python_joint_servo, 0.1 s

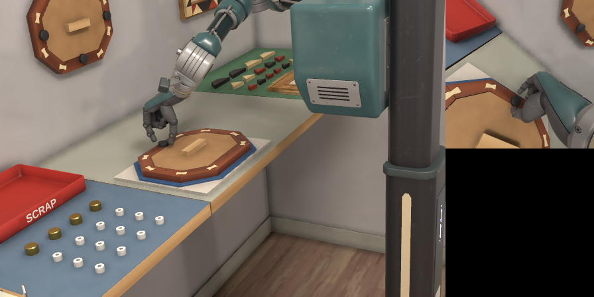R joints 99 20 -112 114 49 -75 105, 503 50 49, 3 0 -100, 100 1 3, 21, tips 15 22 124, 15 72 126, 7 44 74, -10 40 66, -21 39 59. Torso joints 674. Base. Camera -379 1159 577, 50 -78 -38, -86 -50 -9
arm.servo_j([1.720, 0.354, -1.958, 1.997, 0.853, -1.312, 1.832])
arm.gripper.move(0.021)
arm.move_thumb(0.015, 0.022, 0.124)
arm.move_index(0.015, 0.072, 0.126)
arm.move_middle(0.007, 0.044, 0.074)
arm.move_ring(-0.010, 0.040, 0.066)
arm.move_little(-0.021, 0.039, 0.059)
torso.move(0.674)
base.move(0.000, 0.000, 0.000)

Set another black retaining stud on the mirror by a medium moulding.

arm.servo_j([1.743, 0.382, -1.942, 2.006, 0.881, -1.309, 1.799])
arm.gripper.move(0.023)
arm.move_thumb(0.015, 0.021, 0.124)
arm.move_index(0.015, 0.073, 0.125)
arm.move_little(-0.022, 0.039, 0.058)
